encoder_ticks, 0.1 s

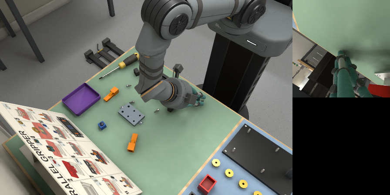R joints -19 30 64 112 -8 57 -105, 327 55 20, -67 23 -71, 67 -22 -71, 14. Torso joints 749. Base. Camera 840 297 809, -40 -42 -82, -69 72 -3
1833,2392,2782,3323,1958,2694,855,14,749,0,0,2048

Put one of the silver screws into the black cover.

1832,2393,2784,3323,1962,2690,854,10,748,0,0,2048
